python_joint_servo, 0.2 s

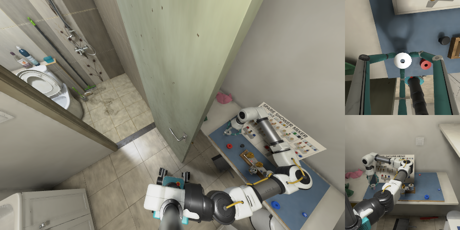R joints 93 70 -86 91 -90 93 15, 520 -397 930, -1 0 -100, -99 -12 1, 44, tips 0 -28 198, 24 14 199, -26 14 199. Torso joints 321. Base. Camera 95 -1 1830, 50 8 -86, 15 -99 -1
arm.servo_j([1.616, 1.218, -1.509, 1.592, -1.579, 1.625, 0.256])
arm.gripper.move(0.044)
arm.move_thumb(0.000, -0.028, 0.198)
arm.move_index(0.024, 0.014, 0.199)
arm.move_middle(-0.026, 0.014, 0.199)
torso.move(0.321)
base.move(0.000, 0.000, 0.000)

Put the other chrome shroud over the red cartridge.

arm.servo_j([1.671, 1.299, -1.473, 1.638, -1.561, 1.715, 0.395])
arm.gripper.move(0.029)
arm.move_thumb(0.000, -0.004, 0.191)
arm.move_index(-0.009, -0.005, 0.186)
arm.move_middle(0.009, -0.005, 0.185)
